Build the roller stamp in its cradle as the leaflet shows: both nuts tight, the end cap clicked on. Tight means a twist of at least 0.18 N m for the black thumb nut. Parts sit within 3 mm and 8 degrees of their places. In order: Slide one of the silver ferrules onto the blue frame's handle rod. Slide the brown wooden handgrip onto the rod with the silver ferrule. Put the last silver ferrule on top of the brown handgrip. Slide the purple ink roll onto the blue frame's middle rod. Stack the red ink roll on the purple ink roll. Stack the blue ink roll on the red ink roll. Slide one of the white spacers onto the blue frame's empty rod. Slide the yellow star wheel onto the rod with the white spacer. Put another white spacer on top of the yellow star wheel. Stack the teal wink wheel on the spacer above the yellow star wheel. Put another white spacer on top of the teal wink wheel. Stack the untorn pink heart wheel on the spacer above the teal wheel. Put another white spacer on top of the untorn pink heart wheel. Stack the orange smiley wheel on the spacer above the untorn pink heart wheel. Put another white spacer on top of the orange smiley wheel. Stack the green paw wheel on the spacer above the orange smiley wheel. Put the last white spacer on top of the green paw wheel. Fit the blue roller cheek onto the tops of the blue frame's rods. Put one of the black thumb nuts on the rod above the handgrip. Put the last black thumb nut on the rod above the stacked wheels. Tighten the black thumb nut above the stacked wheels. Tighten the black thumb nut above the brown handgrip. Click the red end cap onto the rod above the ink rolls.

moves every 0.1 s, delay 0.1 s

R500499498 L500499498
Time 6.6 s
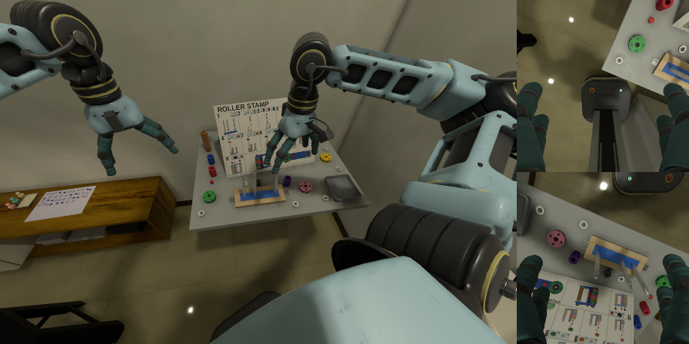C549 R519580338500600500414500448112t519434631i519566631m481566631r481434631e592538317 L430570329500600500586500552112t519566631i519434631m481434631r481566631e404528258 E469548

R499497500500497500500
R498493503499492499500
R496486507498486498500
R493479510497481497500 L499500499
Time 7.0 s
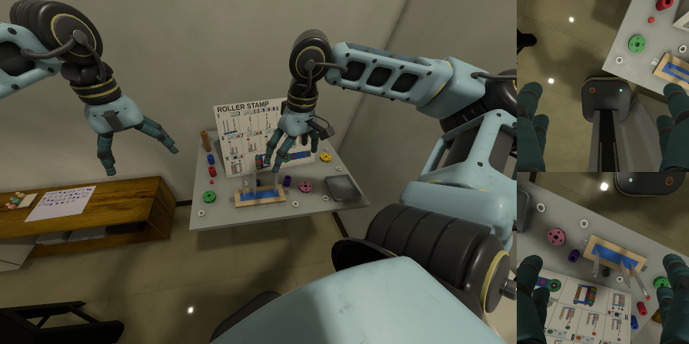C549 R519579339500600499417500444112t519434631i519566631m481566631r481434631e591538317 L430570329500600500586500552112t519566631i519434631m481434631r481566631e404528258 E469548

R490472514497478497500
R487466517497476497500
R484461520498476497500
R482459522498476497500
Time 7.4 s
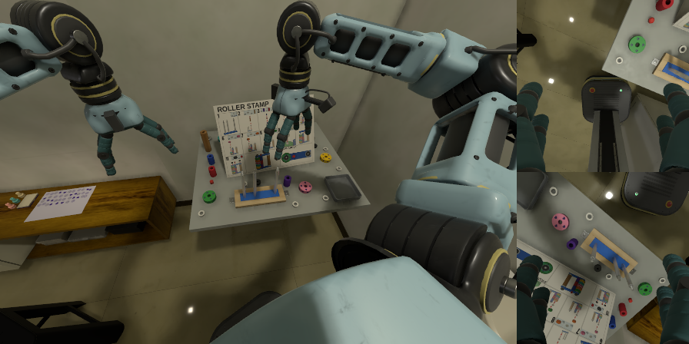C549 R516570345505600495435500424112t519434631i519566631m481566631r481434631e585531320 L430570329500600500586500552112t519566631i519434631m481434631r481566631e404528258 E469548

R481462522499476496500
R482469521499476496500e463477507
R484477520499476495500e465481505
R486484518499477495500
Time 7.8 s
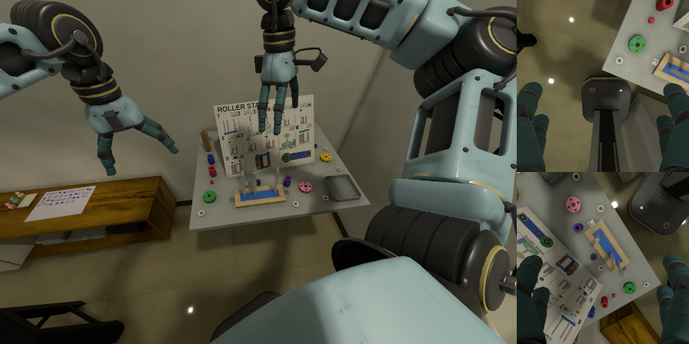C549 R510557353511599495459499409112t519434631i519566631m481566631r481434631e573522323 L430570329500600500586500552112t519566631i519434631m481434631r481566631e404528258 E469548

R487489516500477495500
R488494514500477495500
R488496513500476495500
R488499511500476495500e477492501
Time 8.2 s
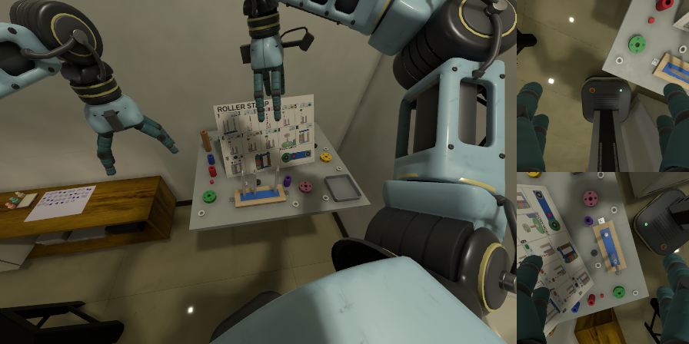C549 R506554359518598497486499401112t519434631i519566631m481566631r481434631e563518325 L430570329500600500586500552112t519566631i519434631m481434631r481566631e404528258 E469548

R488501511501476495500e479491499
R488503510502477495500e481493499
R489507510502477495500
R488511510502477495500
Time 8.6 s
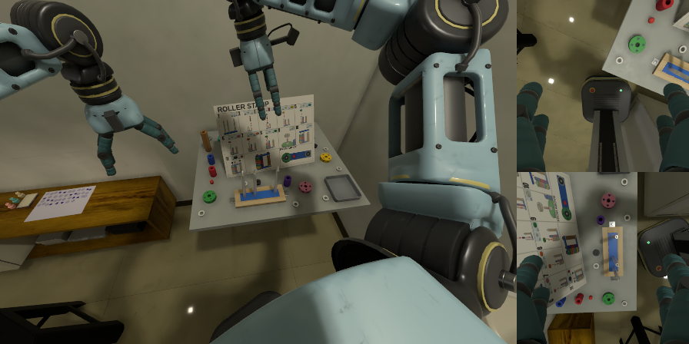C549 R502554363524597503515500401112t519434631i519566631m481566631r481434631e555516325 L430570329500600500586500552112t519566631i519434631m481434631r481566631e404528258 E469548

R488519510502476495500
R487525510502476496500
R486536510503476496500
R486546510503477496500
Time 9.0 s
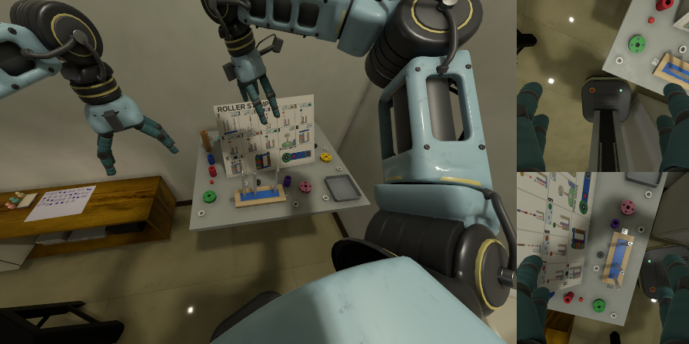C549 R498561368527595512542499409112t519434631i519566631m481566631r481434631e551517326 L430570329500600500586500552112t519566631i519434631m481434631r481566631e405528258 E469548

R486555511503477496500
R486560511504477496500
R486561510505476496500
R486558508506477496500
